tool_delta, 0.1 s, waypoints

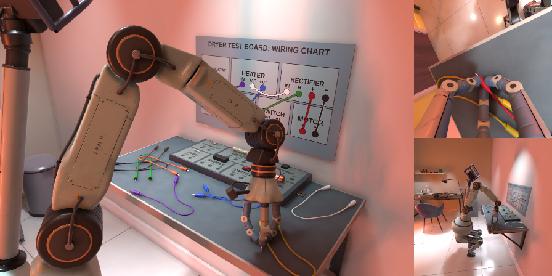R 138 487 590, -1 94 -34, 6 34 94, 11, tips 0 -13 146, 10 6 146, -12 10 146. Base. Camera 505, 0 36 93, 100 -1 0

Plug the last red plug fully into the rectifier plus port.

R501494491501501500490t500507496i489493493m511492494 B500500500
